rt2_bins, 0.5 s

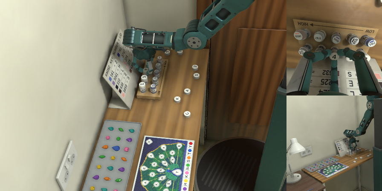R 512 39 65, 0 0 -100, 8 100 0, 20, tips 0 -17 151, 16 9 150, -18 10 151. Base. Camera -205 1067 1258, 40 -55 -74, -86 -51 -9

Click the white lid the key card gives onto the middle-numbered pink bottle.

0 128 128 125 128 128 128 227 128 128 128 128 128 129 128 128 128 128 128 128
